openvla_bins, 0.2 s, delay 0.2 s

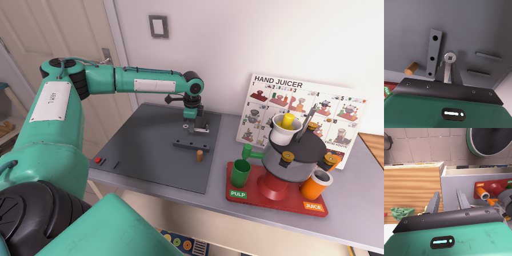R 604 103 193, 0 77 64, -99 -7 8, 43. L 0 0 753, 0 76 65, 19 -64 75, 15. Base. Head 36 40. Camera 565, 0 -76 -64

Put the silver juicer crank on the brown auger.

128 128 128 128 128 128 99 151 118 96 128 128 128 17 128 128 128 128 128
